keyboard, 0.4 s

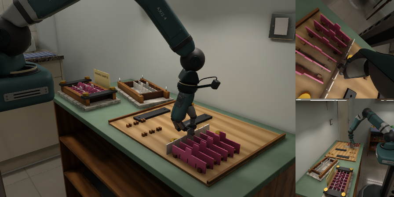R 141 386 789, 40 87 30, -76 50 -42, 0, tips 38 57 115, 20 44 118, 5 40 110. Base. Camera 1254, 0 33 94, 100 1 0

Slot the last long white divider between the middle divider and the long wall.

> r3 thumb -3 1 0 index 0 -2 -2
